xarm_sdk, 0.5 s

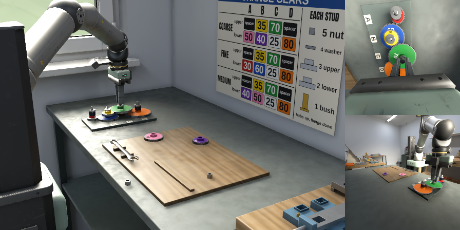R 529 -480 71, 0 0 -100, 100 0 0, 12. Base. Camera -875 54 506, 84 -45 -32, -48 -88 -1
arm.set_servo_cartesian([529.5, -479.5, 70.6, -180.0, -0.1, 89.9])
arm.set_gripper_position(93)
base.move(0.0, 0.0, 0.0)

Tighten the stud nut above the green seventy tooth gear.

arm.set_servo_cartesian([530.0, -478.8, 70.5, -179.8, -0.1, 28.9])
arm.set_gripper_position(1)
base.move(-0.1, 0.0, 0.0)
